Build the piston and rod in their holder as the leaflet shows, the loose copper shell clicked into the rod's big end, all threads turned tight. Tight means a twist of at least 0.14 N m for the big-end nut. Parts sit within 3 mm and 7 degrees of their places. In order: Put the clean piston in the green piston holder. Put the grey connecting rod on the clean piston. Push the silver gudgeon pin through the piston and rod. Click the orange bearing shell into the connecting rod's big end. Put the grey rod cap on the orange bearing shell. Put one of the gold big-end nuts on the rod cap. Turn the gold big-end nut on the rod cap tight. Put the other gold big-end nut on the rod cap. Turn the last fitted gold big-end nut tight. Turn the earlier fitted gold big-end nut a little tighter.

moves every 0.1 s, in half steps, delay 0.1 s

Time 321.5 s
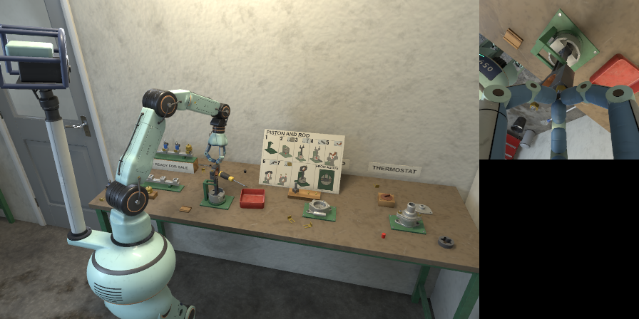C529 R467695598490596475599508493008t500486632i510506631m490505632e421601552

R501476503503500497500
R502466507508500494500
R501462504516500491500t500497500
R501464503522500486500
R499464502526500481500
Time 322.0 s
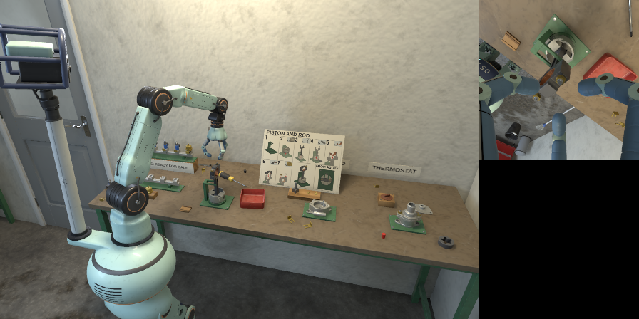C529 R468687599496599484600503494049t500467634i528516633m472516633e418597547

R499464502527500482500
R500464500527502482500
R502466501527502482500
R499466502527502482500
R499466502526500481500
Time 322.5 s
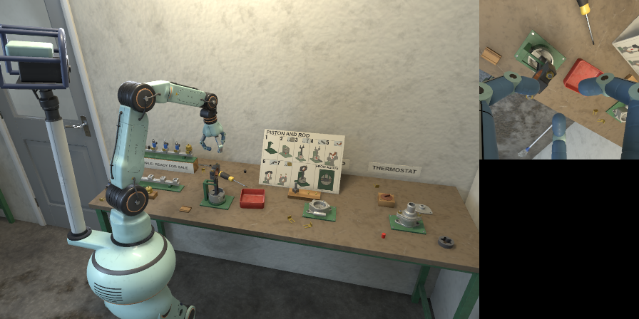C529 R468677601513599509599488492050t500467634i528516633m472516633e406588533

R500470500523500483500
R500476500520502486500
R501484503514502490500
R501490503508500494500
R499494502506500496500
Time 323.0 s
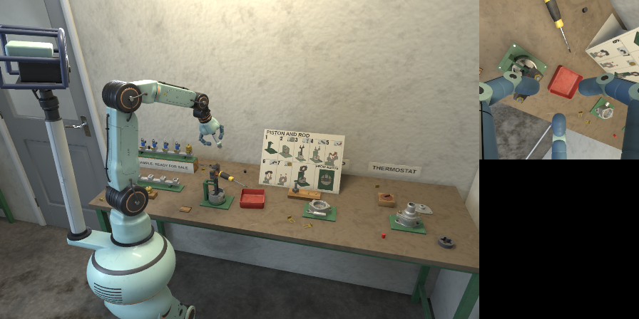C529 R469670602526593526596477488050t500467634i528516633m472516633e398584523

R500494500506500496500
R500496500
R500498500
hold
hold
R496514488497494503500t500513498i490494499m510494499
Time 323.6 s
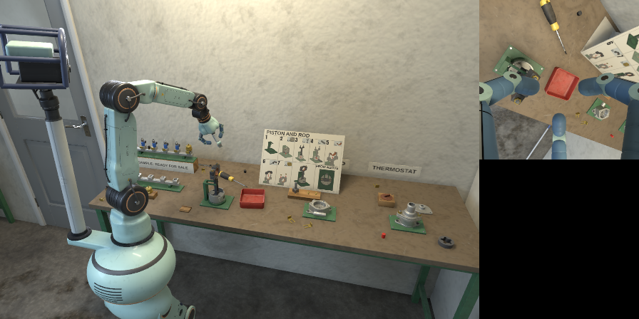C529 R469669602528591529596475487050t500467634i528516633m472516633e396584521

R492530474492488506500
R489544458488482509500t500508499i491494499m510494499
R487556447487476512500t500504500
R485558446488476515500t500502499i497499498m502499498
R487552453491478514500t500507496i493496495m507496495
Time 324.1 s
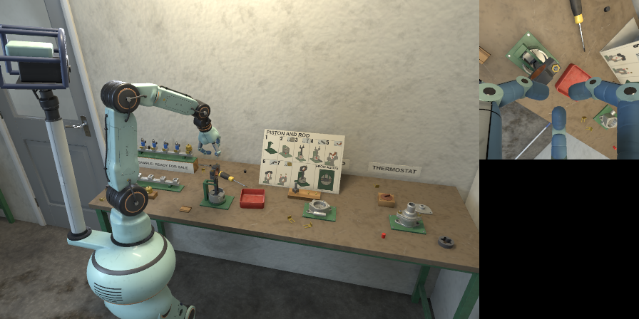C529 R466680592516596525598482504025t500479633i518510632m483510632e397584521

R491538465495484509500t500500499i497499499m503498499
R493522478496490505500t500503498i493496497m507496497
R495510490t500498502i503502503m497502503
hold
Rt500498502
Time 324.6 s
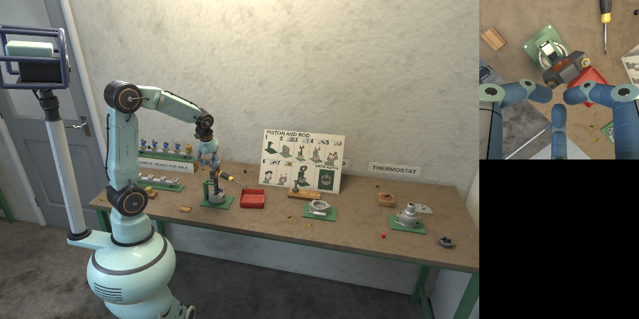C529 R463688585508597522598489515016t500482631i513508631m487508631e399584522

hold
R500502500
R500514500500498500500
R499524497501496498500
R499528497
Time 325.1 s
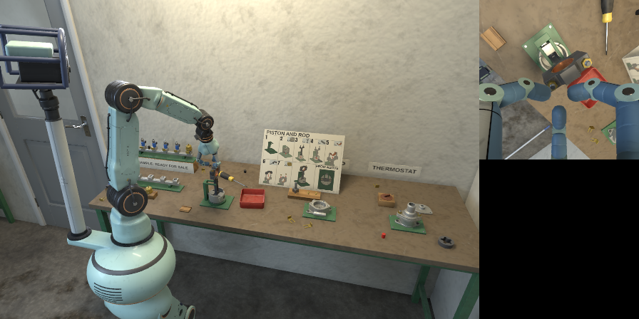C529 R463690585508597522598488516022t500481632i517510632m484510632e399584522

R496528499503498499500
R498524499
R501518498
R500510500
hold
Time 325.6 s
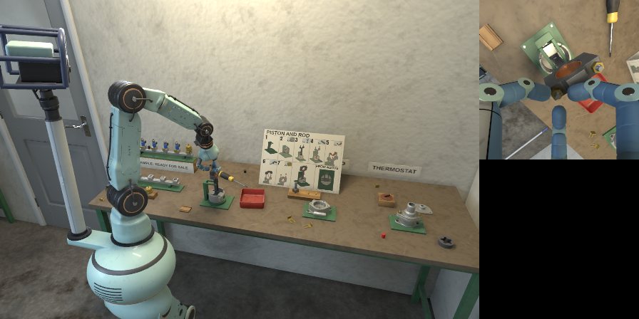C529 R463696584508597523598487517022t500481632i517510632m484510632e401585524

hold
hold
R500498500493500502500t500502499i498499499m502499499
R500498500486500504500t500507497i492495495m508495495
R499500502483500505500t500503499i497498498m503498498
R501500503484492503500t500507497i491495495m509495495
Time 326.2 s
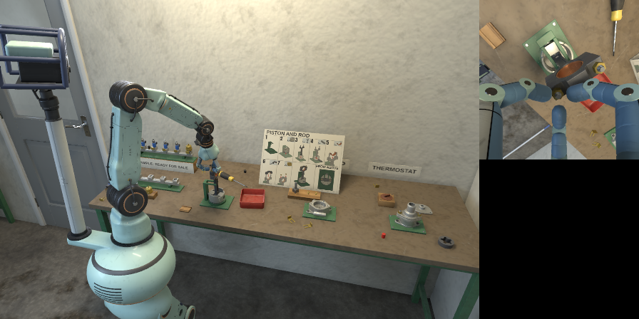C529 R463696584507598518598490518017t500483631i514508631m486508631e402585525

R502498501489456496500t500500501i499500501m501500501
R501500498493416489500t500504498i494497497m506497497
R498500499496398488500t500496503i505503504m495503504
R498500499496394488500
R500500500496394488500
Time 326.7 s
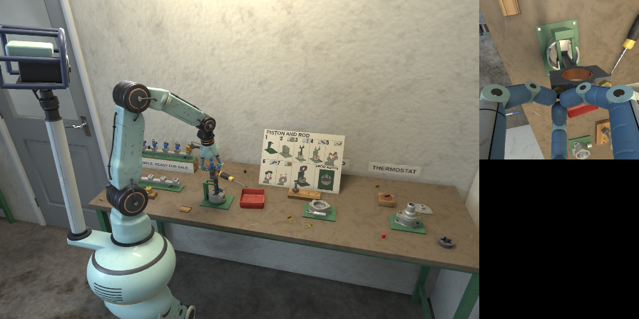C529 R463696584505599511574489566005t500488630i508505629m492505629e404586528

R502500501496402488500
R500504500498440493500
R500508500499478497500
R500506500
hold
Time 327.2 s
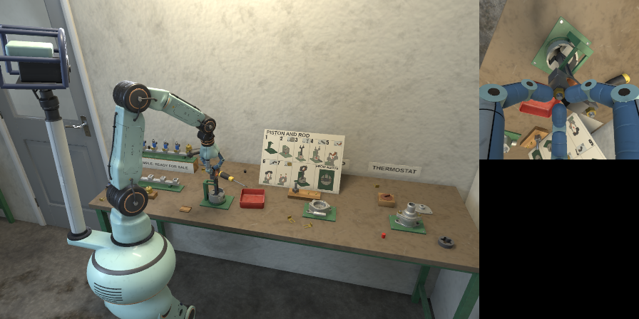C529 R463696584505599512515488598016t500484633i514508632m487508632e404586528

hold
R500500500501522503500
R500500500502540505500
R500500500501530503500
hold
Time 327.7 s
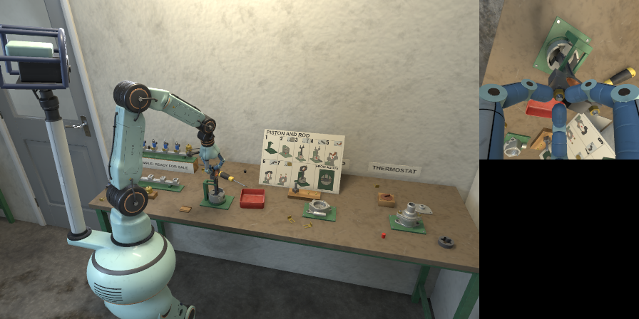C529 R463697584505599512530487595016t500484633i514508632m487508632e404586528

hold
hold
Rt500506500i496498501m504498501
hold
Rt500505500i496497500m504497500
Ri495497500m505497500
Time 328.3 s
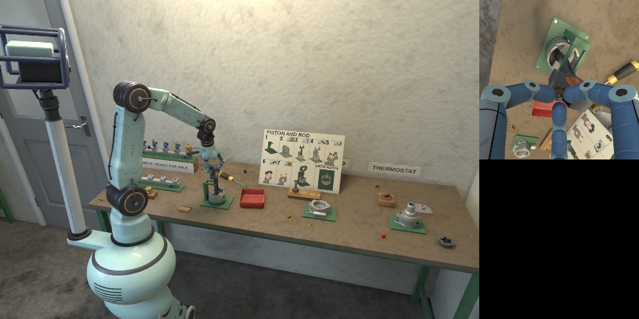C529 R463697584506599512534487593010t500488633i511507633m489507633e404586528

Rt500499500i499499500m505497500
Rt500506495i492495493m508495493
Rt500513490i484491485m515492485
Rt500514490i482490484m516491484
Rt500512491i483490485m515491485
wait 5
R500500500502506501500
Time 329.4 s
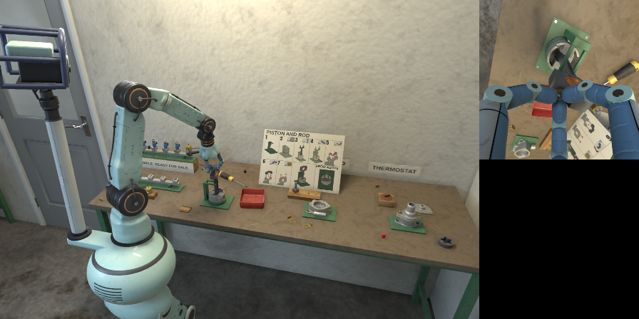C529 R463697584505599512534487593007t500489633i511506634m491506634e404586528

R500500500501516503500
R500500500501522503500
R500500500501524503500t500513491i481489483m517490483
R500500500501522503500t500515489i479488480m518488481
R500500500501516503500t500516488i477487478m520487479
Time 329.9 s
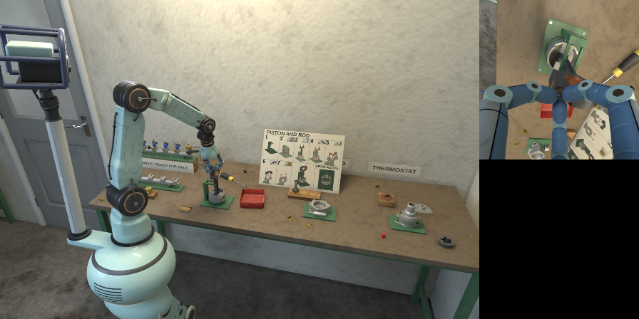C529 R462697584505599512549487586007t500489633i511506634m491506634e404586528

R500500500499512502500
R500500500500496500500
Rm520487478
hold
hold
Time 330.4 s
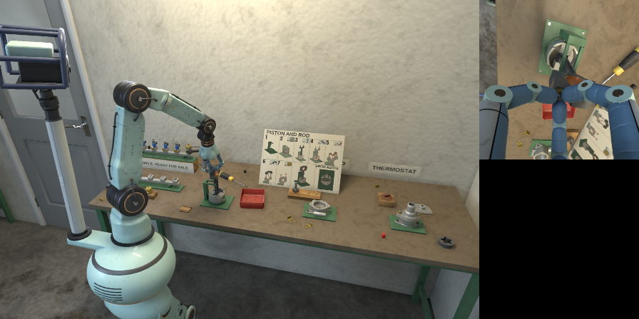C529 R462697584505599512551487585007t500489633i511506634m491506634e404586528

hold
R500496500t500509494i487493490m511493490
R500494500t500501500i499500500m501500500
Rt500498500i502501500m498501500
R500494500499496497500t500495500i504502500m496502500
R500496500498472495500i505503500m495503500
R500500500498450495500i503502499m496502499
R500506500497462497500i500500499
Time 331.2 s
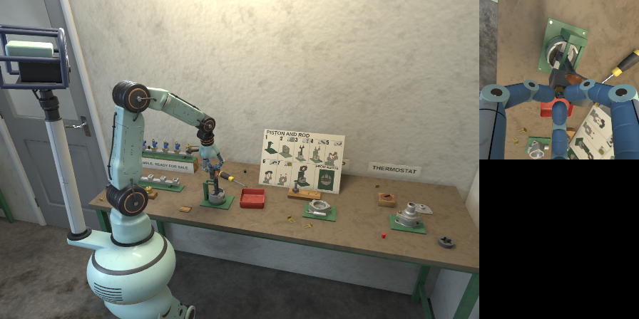C529 R462696584506599512543487589014t500485633i514508634m488507634e404586527

R500508500t500500499
R500506500
hold
hold
hold
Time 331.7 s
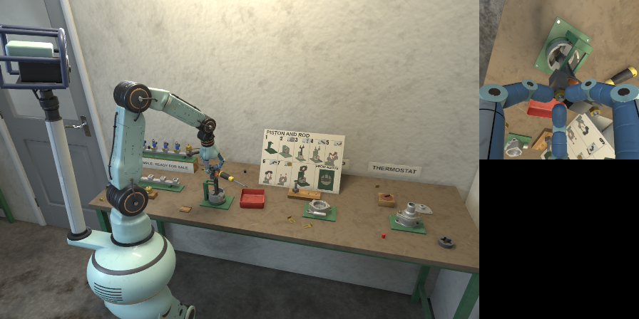C529 R463697584505599511527488596016t500484632i514508633m486509633e405586528

R500500500502520501500
R500500500503536503500
R500500500501526503500
hold
hold
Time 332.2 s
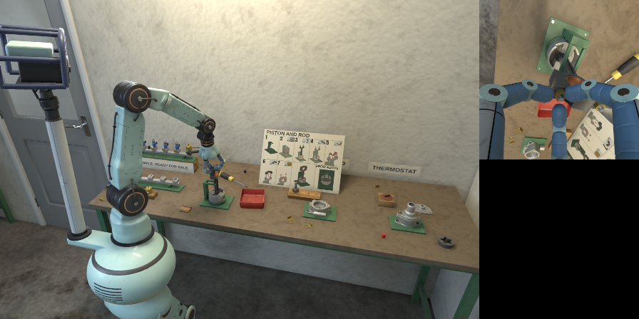C529 R463697584506599511543487589016t500484632i514508633m486509633e404586528

Rt500505500i495497499m504497500
hold
Ri495497500m504497500
Rt500504500i500500499m505497500
Rt500499500i501500500m502499500
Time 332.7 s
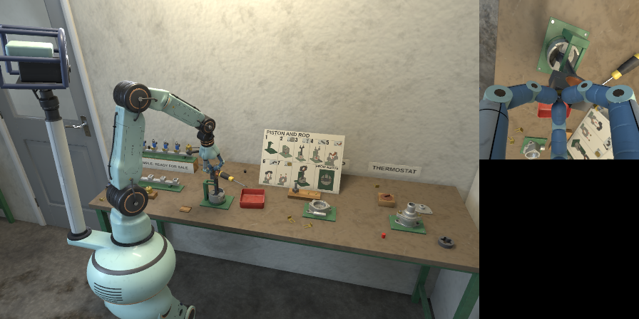C529 R463697584506599511543487589007t500489633i510506633m490506633e404586528

Rt500505496i492495494m508496494
Rt500509493i484491488m513492488
Rt500510493m514492488
Rt500511492i483491487m515491487
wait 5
R500500500500502500500
R500500500501512503500
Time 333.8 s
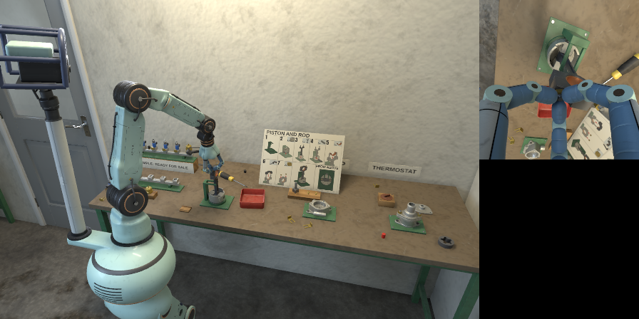C529 R463697584506599511543487589007t500489632i511506633m491506633e404586528

R500500500501522503500
R500500500501526503500
R500500500501526503500t500512491i482491485m515491485
R500500500501526503500t500513489i479490482m517489483
R500500500500498500500t500515488i477489480m518488481
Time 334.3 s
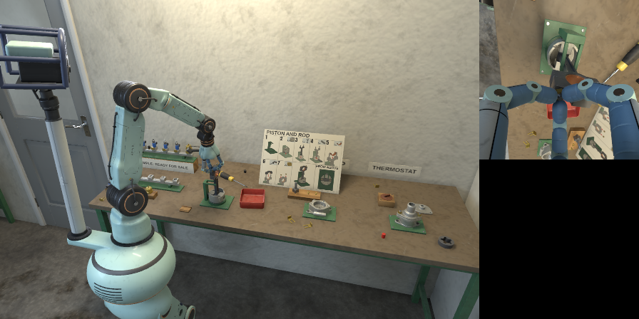C529 R463697584506599511559488580008t500489633i512506633m491506633e404586528

Ri476489479
hold
hold
hold
R500500500507502498500t500513490i480490483m516489485
R500498500514502496500t500506496i491496494m507495494
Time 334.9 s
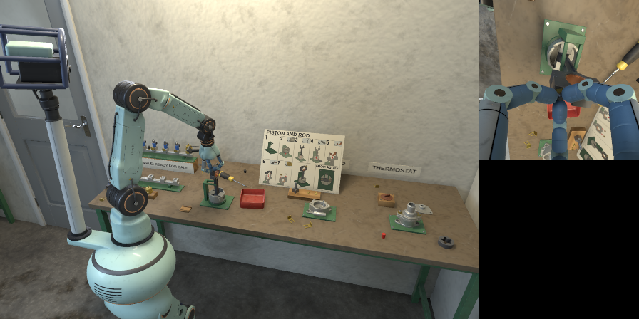C529 R463697584505599511558488581007t500489633i512506633m491506633e404586528

R501496498514502496500t500499500i501500500m499500500
R501496498510500497500t500497500i502501500m497501500
R500494500505500498500t500496500i503502500m496502500
Ri502502500m496503500
Rm498501500
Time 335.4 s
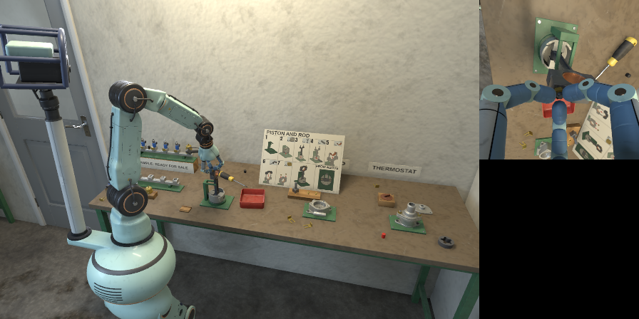C529 R463696584508597521557478579012t500486633i513506634m489507633e402585525

R500500500i499501499
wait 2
Rt500505500i495497500m505497500
hold
Rt500505500i495497500
Rt500505500i495497499m505497499
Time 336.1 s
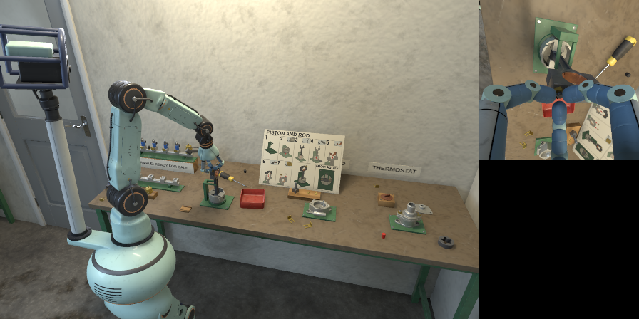C529 R463696584508597521557478579007t500488633i510506633m490506633e401585524

Rt500505500i495497500m505497500
Rt500505500i500500499m504497500
Rt500502498i497498497m503498497
Rt500502497i495497495m504497495
hold
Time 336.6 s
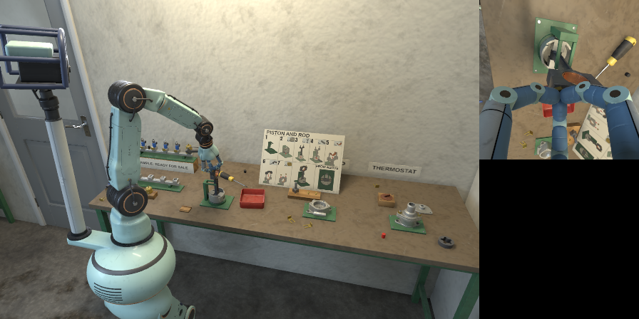C529 R463695584509597521557478579001t500492634i509505634m493505635e401585524

Rt500502498i496498497m503498497
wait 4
R501500498
hold
hold
hold
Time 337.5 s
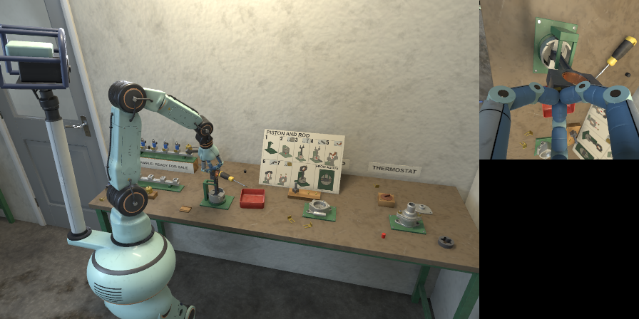C529 R463696584508597521557478579002t500492633i508505633m493504633e401585524

R499500497
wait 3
R501498498t500501499i498499499m502499498
R501496498502500501500t500499500i499500500m501500500
R500494500t500498500i502501500m498501500
R500492500t500495500i504502499m496502500
R500490500t500489500i510506500m489506500
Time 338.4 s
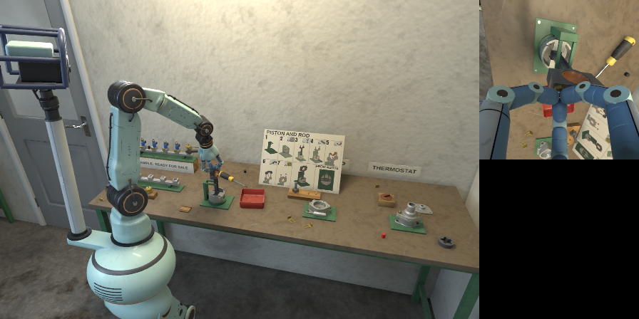C529 R463695583508597522557478579004t500490633i509505633m492505633e401585524

R500486500t500478500i519511500m481511499
R498474495t500481502i516509501m482510501
R496460492498498499500t500488501
R497440490496494499500
R496424492495490496500m498501500
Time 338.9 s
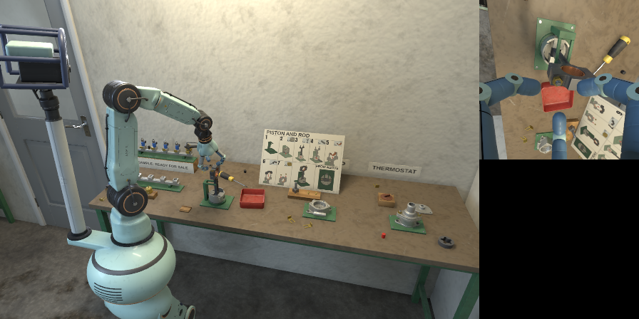C529 R462687582508597521556478580048t500468634i527516634m472516634e398584521

R496424492493490495500
R496432492491492495500
R498450495
R497468497496498499500
R499484497
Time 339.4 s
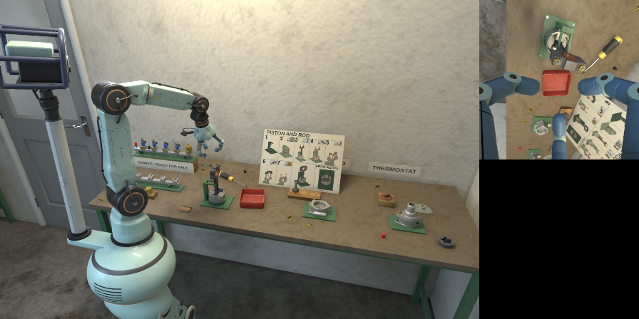C529 R461670580511598517550480584050t500467634i528516634m471517634e391583515

R500496500498498499500
hold
R500502500500500500500
R501504503
R503520510501506503500
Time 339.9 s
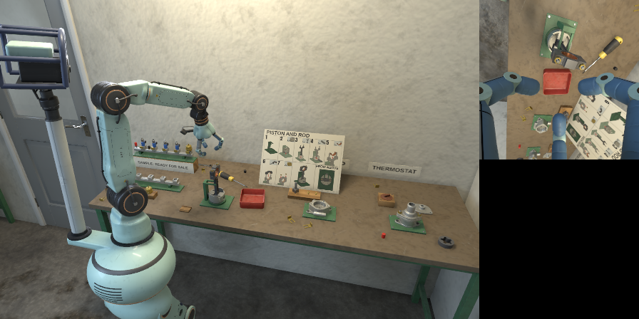C529 R461668580511598516549481585050t500467634i528516634m471517634e391583515

R503540520500512506500
R505558529501518509500
R505568534501522509500
R506570536499522508500
R505566534499520508500
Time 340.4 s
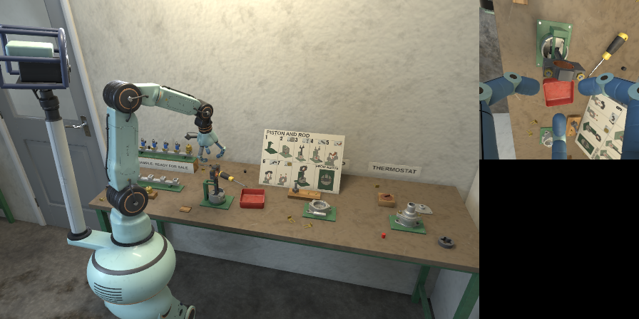C529 R462682587507599514563484576050t500467634i528516634m471517634e398584522

R503552527500516506500
R502534518501510504500
R502516507501506503500
hold
R500500500
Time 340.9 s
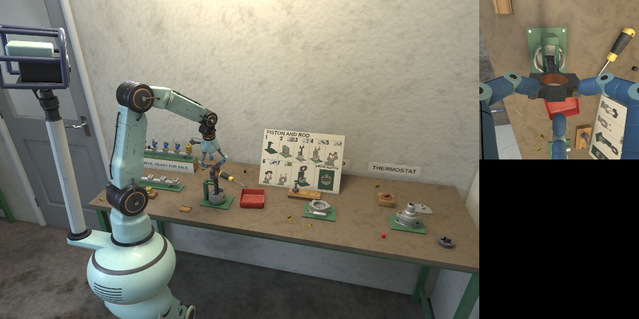C529 R463693592504599513571488569050t500467634i528516634m471517634e406587530

hold
hold
R499512502500498500500
R497524501
R497528503
R497524503
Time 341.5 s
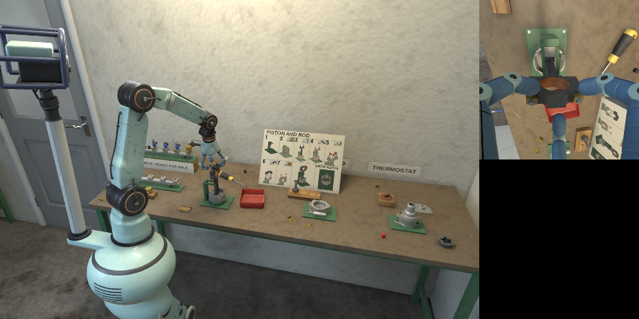C529 R463696592504599514571488570050t500467634i528516634m471517634e407588531

R495514502
R493504502
R493500502
R493500502
hold
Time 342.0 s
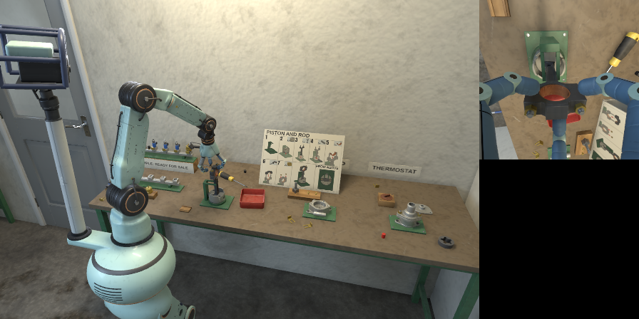C529 R461699593504599514571488570050t500467634i528516634m471517634e407588533

hold
hold
R503498499m501499500
R507496498
R507484498
R505468498
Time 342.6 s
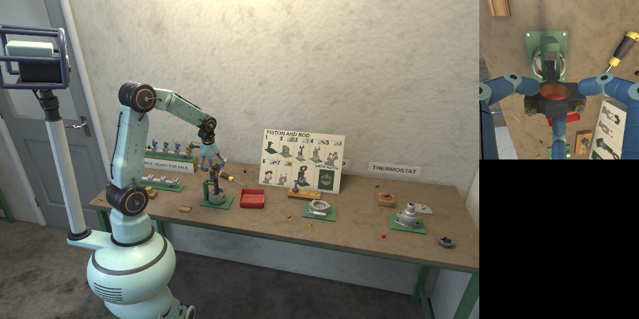C529 R462698593503599514571488570049t500467634i528516634m471516634e407588532

R501450496501500496500
R499438496505498493500
R498428493508498490500
R498422493509500486500
R496422492510500484500
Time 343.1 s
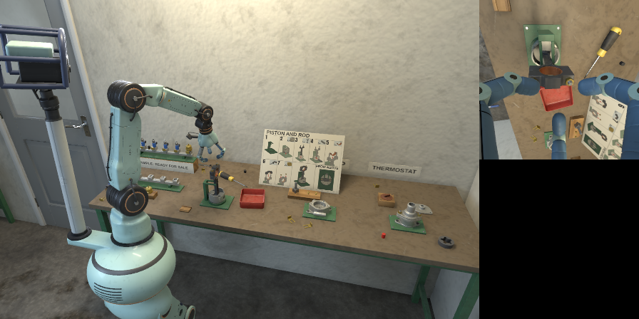C529 R462682592510598518569480569049t500467634i528516634m472516634e401585525

R498426493509498486500
R499446496507498492500
R501464498504500495500
R500482500501500496500
R500496500501500498500
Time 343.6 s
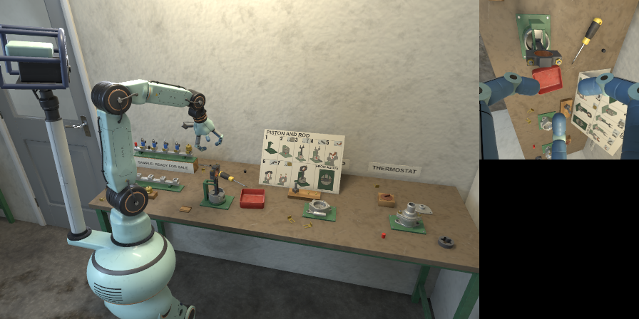C529 R462666591519595524566469568049t500467634i528516634m472516634e391583515

hold
hold
R502520501491504501500
R503542503482508502500
R506562506474512502500
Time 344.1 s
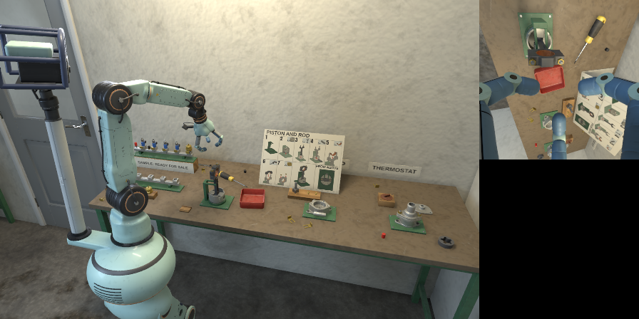C529 R462669591519596520568473568049t500467634i528516634m472516634e392583516

R506574506468514500500
R506576506470512496500
R504572506475510493500
R501558503485506495500
R500542500
